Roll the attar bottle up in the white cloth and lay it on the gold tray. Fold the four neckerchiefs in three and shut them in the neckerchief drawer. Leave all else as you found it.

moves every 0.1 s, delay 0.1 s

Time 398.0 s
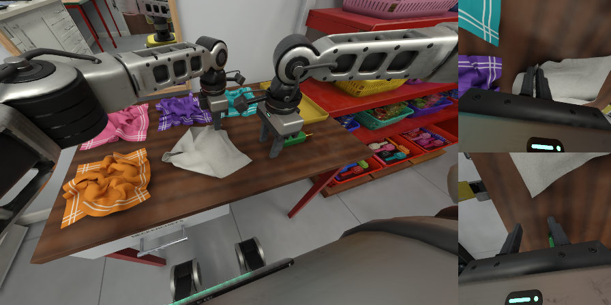C550 R526578320500600500469500595050e597517309 L489584350500600500532500405006e447525292 E483550

R478506496e478497513 L491497509
R478507496e479497512 L489498510
R480507496e482498510 L489498510
R484506497 L491499509
R490503499 L495499506
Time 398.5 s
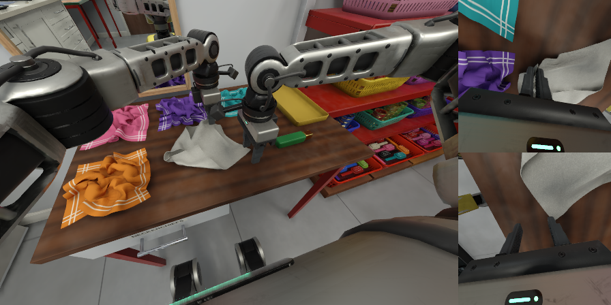C550 R513582317500600500469500595050e584516316 L484582355500600500532500405006e450525292 E483550

hold
L500500500
hold
hold
R500501503500495500500 L500500500501498496500
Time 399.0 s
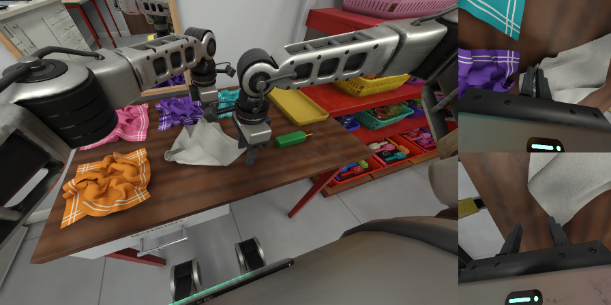C550 R512582317500600500469500595050e583516317 L483582356500600500532500405006e450525292 E483550

R500501506500491500500 L500500500502497492500
R500500508500488500500 L499501500503495489500
R500499510500487500500 L500500500503494488500
R499500511500485500500 L500500500503494487500e469503496
R499500511500484500500 L501500500503494486500
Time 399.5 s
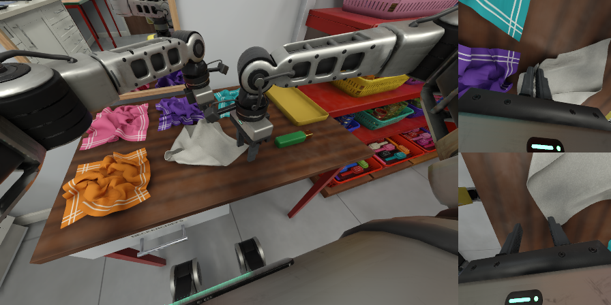C550 R512582320500600500454500589050e583517317 L483582356514599505538499408006e439526291 E483550

R499500511500485500500 L500500500503494487500
R498500511500485500500 L500500500503495487500
R497501511500484500500 L500499500502495487500
R497503513500484500500 L499500500502495488500
R497505514501484500500 L500500500502496488500
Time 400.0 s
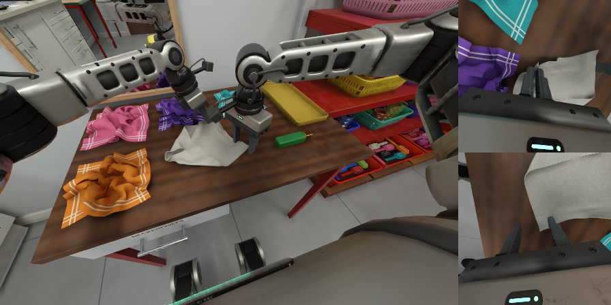C550 R510583327500600499428500569050e581518318 L483582356538591513547492412006e422532288 E483550

R496506515501483500500 L500501500502496488500
R496508514500484500500 L500500500501497489500
R497509511500487500500 L500500500501498491500
R498509507500492500500 L500500500500498495500e493502496
R499508503 L500500500500499498500
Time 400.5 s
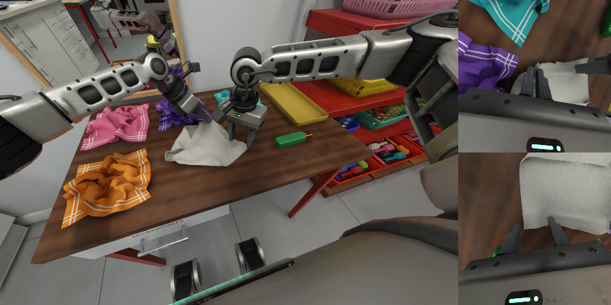C550 R509587334500600500412500547050e578521319 L483583356554582518550486415006e415537285 E483550

hold
hold
hold
R499502501
R499504501
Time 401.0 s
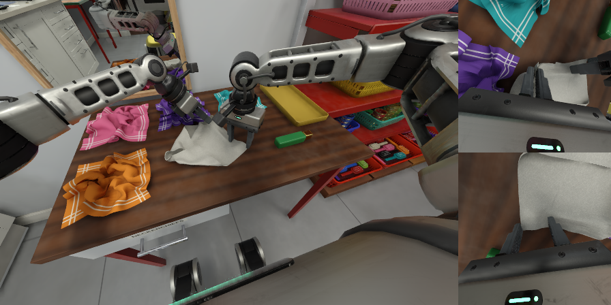C550 R508588334500600500412500547050e578522319 L483582356554582518550485415006e415537285 E483550

R498506501
R498506502
R498505502
R499504501
R499503500
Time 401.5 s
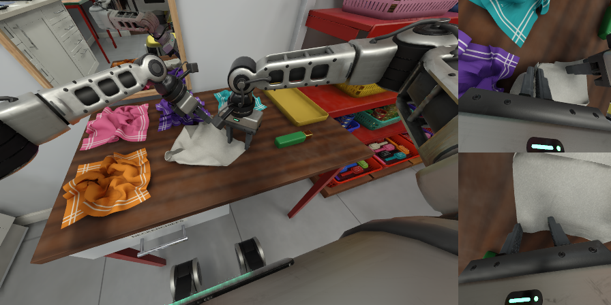C550 R508591335500600500412500547050e577523320 L483582356554582518550485415006e415537285 E483550

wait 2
R499503500500500500494
R499503501500500500490
hold
R499503500500500500493
hold
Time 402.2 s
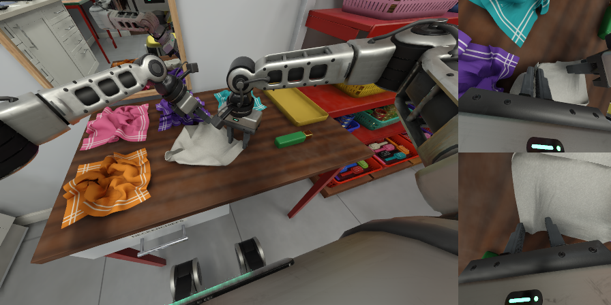C550 R507591336500600500412500547040e576523320 L483582356554582518550485415006e415537285 E483550

R499503500500500500496
hold
R499503500499500500494
hold
R499503500500500500495
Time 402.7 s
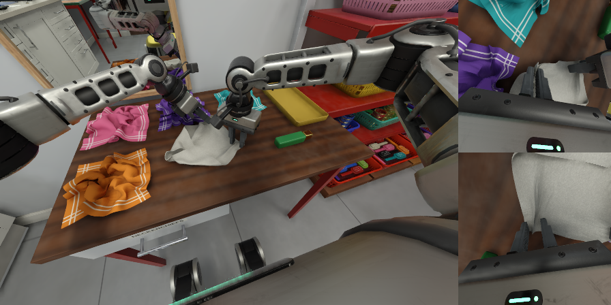C550 R507591336500600500412500547023e576523320 L483582356554582518550485415006e415537285 E483550

hold
R500503500500500500495
R499503500
R499503500499500500496
hold
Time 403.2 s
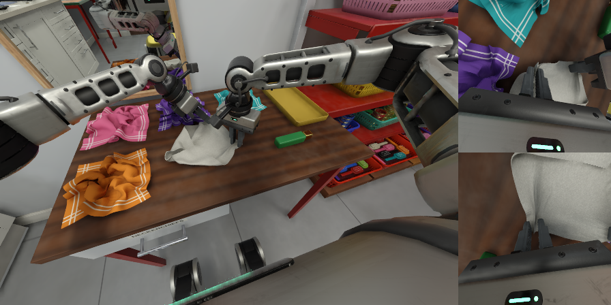C550 R506591336500600501412499547014e575523320 L483582356554582518550485415006e415537285 E483550

R500503500500500500496
R499503500
R499503500500500499495
hold
R499503500499500500500
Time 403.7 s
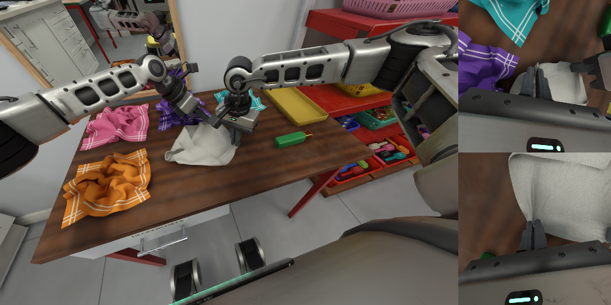C550 R505591336500600501411500546002e575523321 L483582356554582518550485415006e415537285 E483550

hold
R500503500
hold
hold
R502496501500497500500 L496495495497496503500
R504489501500495500500 L492490490493492505500
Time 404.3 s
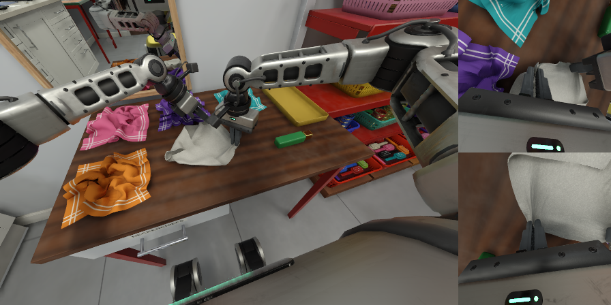C550 R505591336500600500411500546002e575523321 L483582356554582518550485415006e415537285 E483550

R506482501500493500500 L489486486491489507500
R507478502500492500500e508487496 L487485484490488508500
R506477502500492500500 L487484483490487509500
R505477501500492500500 L488483483490486509500
R504477500500491499500 L489482483491485508500
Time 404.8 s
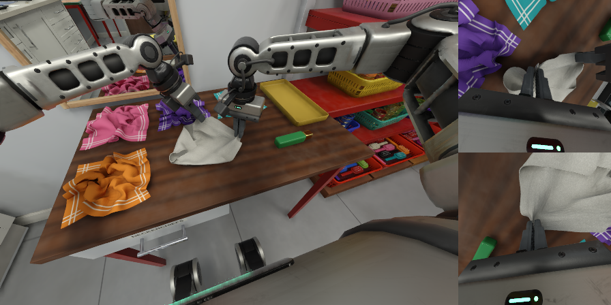C550 R508580337499600500406499534002e578517319 L477574348538591513570481431006e412525283 E483550

R503478498500491499500 L490481483492485507500
R501478497500492499500 L492482482492485507500
R501478496500492499500 L494482482492485507500e499479496
R502477494500491499500 L494481481493485506500e499478496
R502477492500490500500 L494480481494484506500e499479495
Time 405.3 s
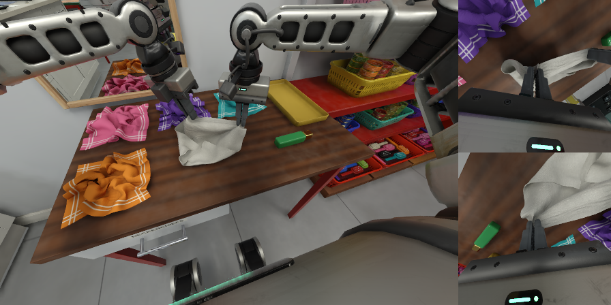C550 R509569336500600500402499521002e579513318 L474566339525596509587482453006e411517282 E483550

R502477491499491499500 L494480480494484506500e500479495
R503477490499491499500 L495480480494484506500e500480494
R504476490500490499500 L496479479495484506500
R505476490500490498500 L497478478496484506490
R506476489500491498500 L497477477496485506500
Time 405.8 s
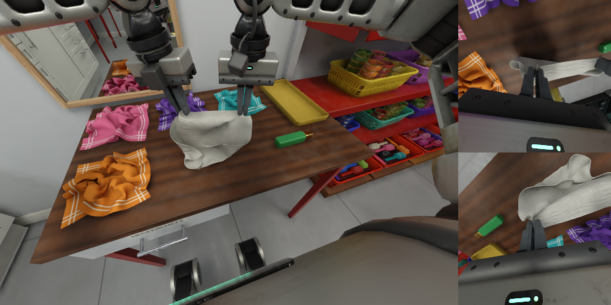C550 R509556331498600500400498503002e580508316 L473554328514599505598487482006e410506279 E483550

R506475488500490498500 L498477476496485506500
R508473485500489498500e503486494 L499475474496485506500
R510470482500489497500 L500472471497484505500
R511470481501489497500 L501471468497485505500
R511471481501489498500 L501472468497486505500
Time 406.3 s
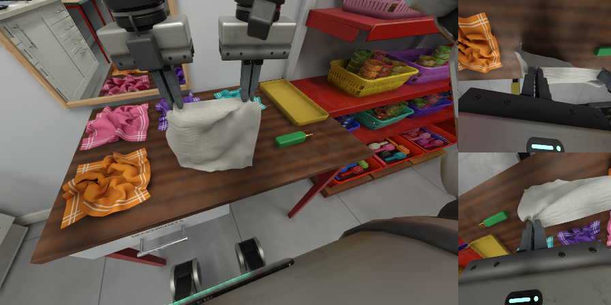C550 R510542323498600500401498484002e581502314 L474541315507600503599493511004e411496275 E483550

R511474483500490498500 L501476472497487505500
R511479486500492497500 L500480477497489505500
R509489493 L497489486
R507497499 L495497494498498504500
hold
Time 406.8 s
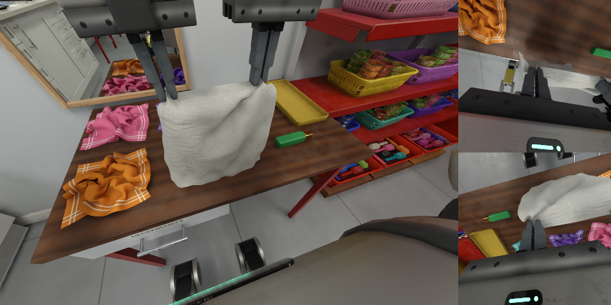C550 R512530315497600499405497469002e582498311 L477530303503600501595497531004e412487270 E483550

R506500503501500497500 L494501498499500503500
hold
hold
hold
hold
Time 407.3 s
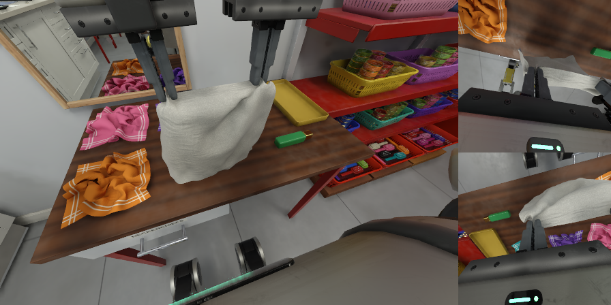C550 R512530314497600499405497468002e582498311 L477530303502600501595497532004e412487270 E483550

hold
hold
hold
hold
hold
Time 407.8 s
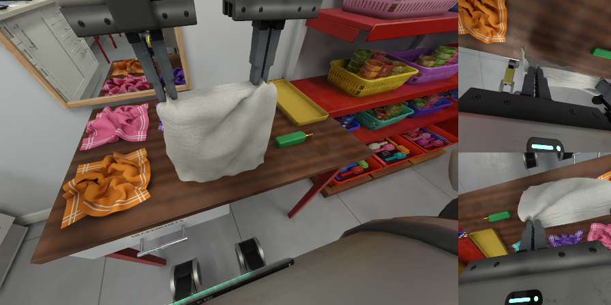C550 R512530314497600499405497468002e582498311 L477529303502600501595497532004e412487270 E483550

hold
hold
hold
hold
hold
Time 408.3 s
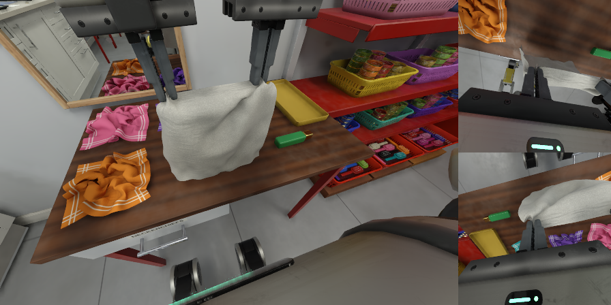C550 R512530314497600499405497468002e582498311 L477529303502600501595497532004e412487270 E483550

hold
hold
hold
hold
hold
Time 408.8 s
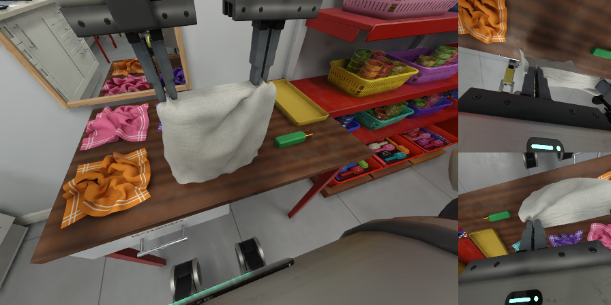C550 R512530314497600499405497468002e582498311 L477529303502600501595497532004e412487270 E483550

hold
hold
hold
hold
hold
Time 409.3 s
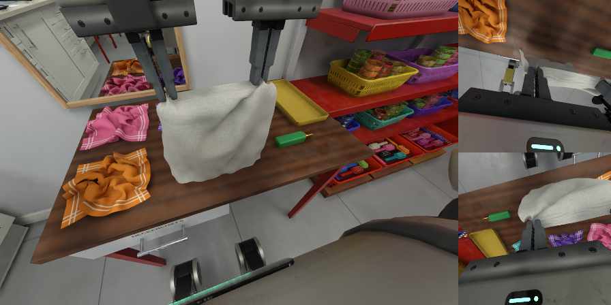C550 R512530314497600499405497468002e582498311 L477529303502600501595497532004e412487270 E483550

hold
hold
hold
hold
hold
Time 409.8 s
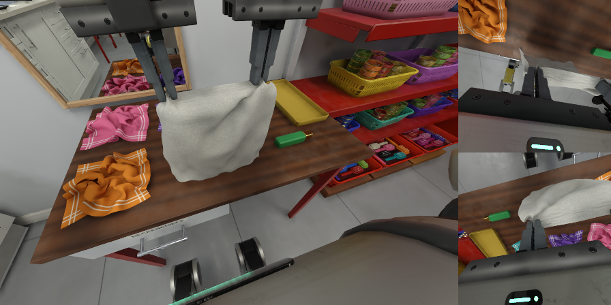C550 R512530314497600499405497468002e582498311 L477529303502600501595497532004e412487270 E483550

hold
hold
hold
hold
hold
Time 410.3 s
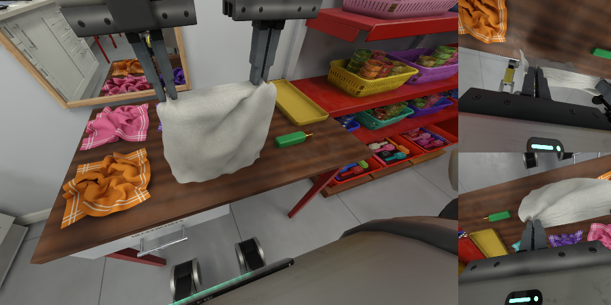C550 R512530314497600499405497468002e582498311 L477529303502600501595497532004e412487270 E483550

hold
hold
hold
hold
hold
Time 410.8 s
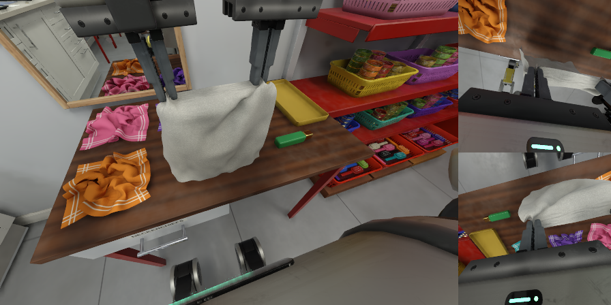C550 R512530314497600499405497468002e582498311 L477529303502600501595497532004e412487270 E483550

hold
R502501502499501501500 L497501500500501498500e496499497
R499501501498501505500 L501501501501501494500
R499501500499500504500
L500500500500500499500
R501500501500500500500
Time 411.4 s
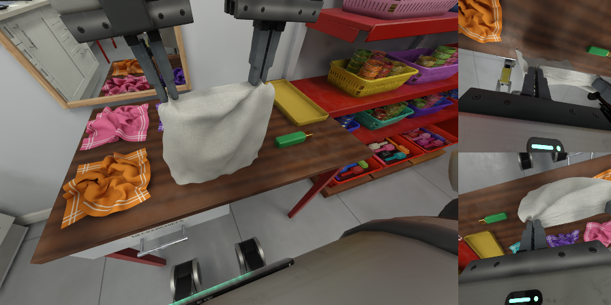C550 R512530314492600497406492468002e584499311 L478530303508600503595492532004e410487269 E483550

hold
hold
hold
hold
hold
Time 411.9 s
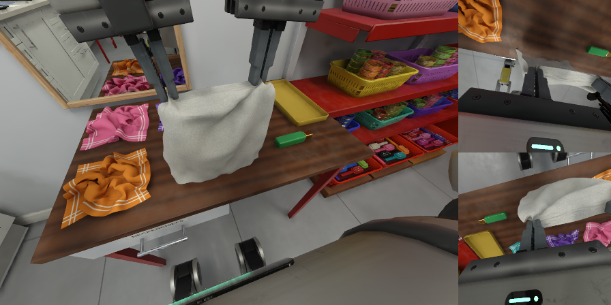C550 R512530314492600497406491468002e584499311 L478530303508600503594491532004e410487269 E483550

hold
hold
hold
hold
hold
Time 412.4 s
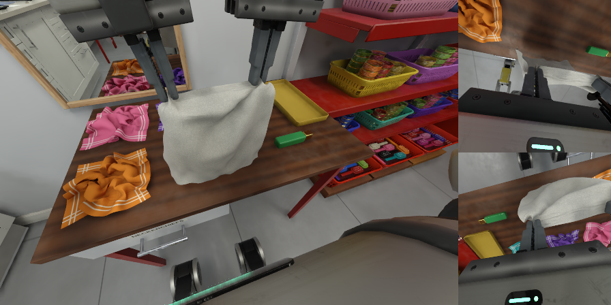C550 R512530314492600497406491468002e584500311 L478530303508600503594491532004e410487269 E483550

hold
R499513505 L498512504500501500500
R497524509 L497524509
R495528514e500510504 L495528514
R495526516 L495526515
R495525517 L494525517
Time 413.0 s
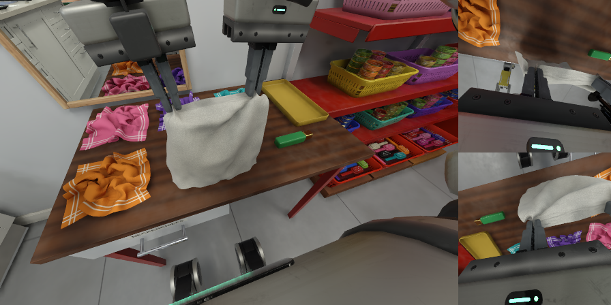C550 R510537318492600497406491468002e584502312 L477537306508600503595492531004e409491271 E483550

R494524519 L494524519
R493524521 L493523521
R493524522 L493523521
R493523521 L493524521
R494523521 L493524520e502511507
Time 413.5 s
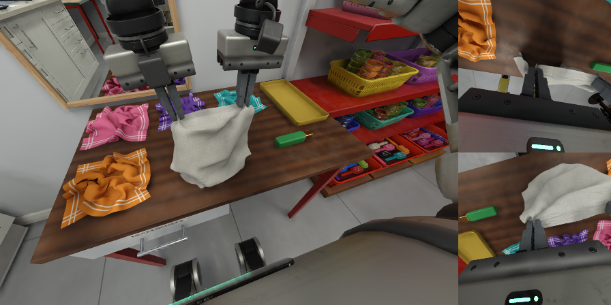C550 R507551329492600497406491468002e580509316 L473550317508600503595492532004e409500276 E483550

R494524521 L493523520
R494524521 L493523520
R494524521 L493524521
R494523521 L493524521
R494523521 L493523521
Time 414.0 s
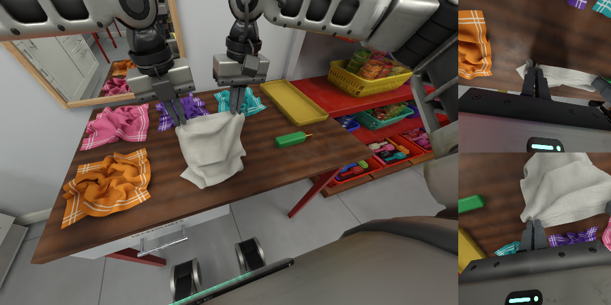C550 R503563339492600497406491468002e576515319 L469563328508600503595491532004e411507280 E483550

R494523521 L493523520
R494524521e489507504 L493523520
R493524521 L493524520
R494524522 L493525522e510514508
R494526522 L492526523e511514508
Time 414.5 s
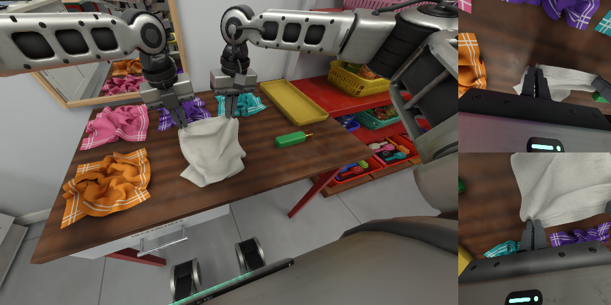C550 R500574350492600497406491468002e569520322 L466574338508600502595491532004e414514284 E483550

R493527522 L493526522e512516508
R493526522 L493526521e512516507
R494523520 L493523519
R496518516 L494519516
R498511510 L497511510
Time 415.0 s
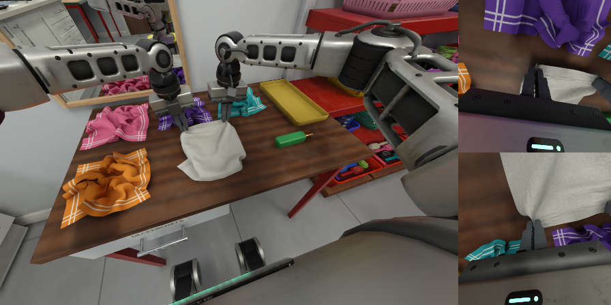C550 R496587360492600497406491468002e561526324 L462586349508600502595491531004e421522287 E483550

hold
hold
L499501500
R501502500 L499502500
R501504500500500498500 L499503500499500502500
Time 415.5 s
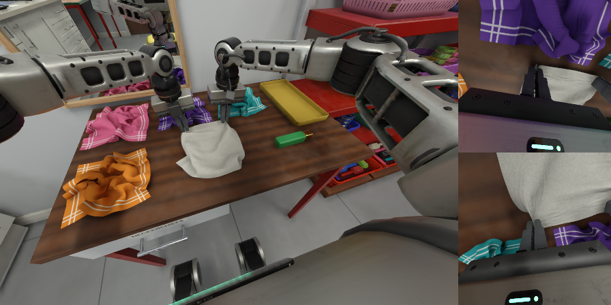C550 R496588362492600497405491468002e560526324 L462588351508600503595491531004e421523288 E483550

R501506500501500497500 L499505500499500503500
R501507501501500496500 L498507500499500504500
R501507501501500496500 L498507499499500504500
R501504501501500497500 L498505499499500503500
hold
